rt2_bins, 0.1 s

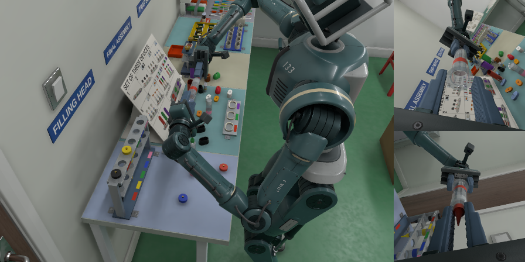R 400 -63 326, 0 100 0, 0 0 100, 15. L 403 65 328, 1 -100 -1, -34 1 -94, 34. Base. Camera 244 899 991, 12 -72 -69, -99 -16 0

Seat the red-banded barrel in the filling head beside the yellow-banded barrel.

0 128 128 128 128 149 128 234 128 128 128 129 107 127 194 128 128 128
